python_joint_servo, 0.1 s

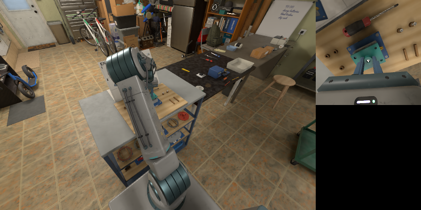R joints 2 37 -37 92 25 60 -24, 546 -252 95, 0 0 -100, -38 -92 0, 24. Torso joints 528. Base. Camera -12 100 643, 56 -43 -70, -61 -79 0
arm.servo_j([0.036, 0.646, -0.646, 1.597, 0.431, 1.042, -0.414])
arm.gripper.move(0.024)
torso.move(0.528)
base.move(0.000, 0.000, 0.000)

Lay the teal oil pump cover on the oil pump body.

arm.servo_j([0.038, 0.651, -0.641, 1.603, 0.435, 1.030, -0.417])
arm.gripper.move(0.011)
